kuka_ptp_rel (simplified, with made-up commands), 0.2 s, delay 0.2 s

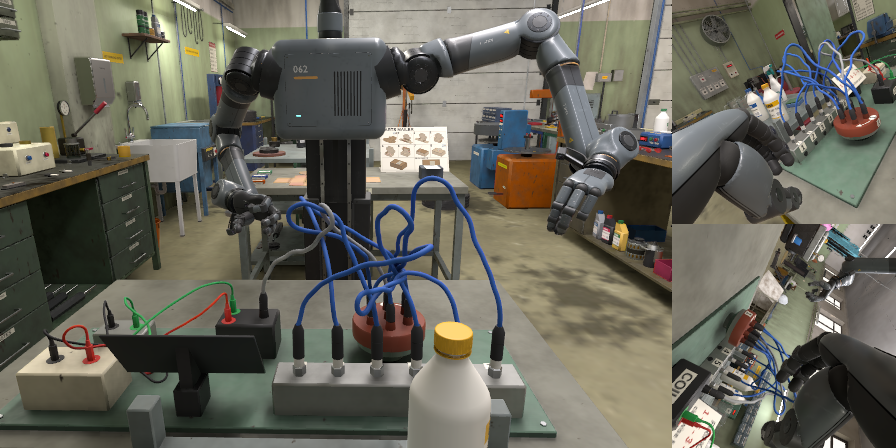R joints -51 36 -25 126 -22 26 -56, 343 -156 191, 99 4 -12, -3 100 8, 45, tips 17 16 123, 26 78 125, 6 77 124, -13 40 67. L joints -16 111 -43 98 33 48 55, 420 470 222, 17 -39 -90, -82 45 -35, 24, tips 16 -27 124, 25 -67 125, 6 -67 125, -13 -41 66. Torso joints 784. Base. Camera 1281 107 473, -96 -8 -28, -8 100 -1

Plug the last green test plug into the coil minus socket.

R: PTP_REL {A1 -0.50, A2 -0.15, A3 -0.16, A4 0.26, A5 -0.26, A6 0.12, A7 -0.34}
R: GRIP(45.2)
L: PTP_REL {A1 -0.22, A2 0.27, A3 -0.22, A4 0.03, A5 0.55, A6 0.47, A7 -0.53}
L: GRIP(23.6)
